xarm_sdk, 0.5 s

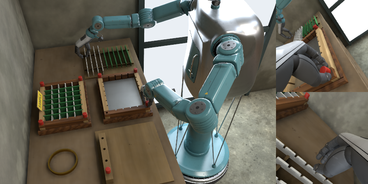R 696 -302 71, 0 0 -100, 99 13 0, 12, tips 15 33 124, 21 60 125, 4 60 125. L 366 136 82, -1 -2 -100, -30 96 -1, 13, tips 16 -30 124, 22 -59 126, 4 -58 125. Base. Camera 507 1091 1065, -7 -72 -69, -100 10 0
right.set_servo_cartesian([696.0, -302.1, 70.7, -179.9, -0.1, 97.3])
right.set_gripper_position(104)
right.move_thumb(14.8, 33.3, 124.1)
right.move_index(21.4, 59.9, 125.1)
right.move_middle(4.2, 60.3, 125.3)
left.set_servo_cartesian([366.3, 136.2, 82.3, -179.2, -0.9, -162.8])
left.set_gripper_position(118)
left.move_thumb(15.5, -30.3, 124.0)
left.move_index(21.6, -58.7, 125.6)
left.move_middle(3.8, -58.5, 124.7)
base.move(0.0, 0.0, 0.0)

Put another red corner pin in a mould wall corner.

right.set_servo_cartesian([695.8, -302.3, 70.8, -179.9, -0.1, 97.3])
right.set_gripper_position(108)
right.move_thumb(14.7, 32.4, 124.4)
right.move_index(21.5, 60.1, 125.2)
right.move_middle(4.2, 60.5, 125.4)
left.set_servo_cartesian([366.6, 136.6, 73.7, -179.2, -0.9, -162.8])
left.set_gripper_position(3)
left.move_thumb(16.4, -39.2, 121.9)
left.move_index(20.9, -52.2, 123.3)
left.move_middle(4.2, -55.9, 123.9)
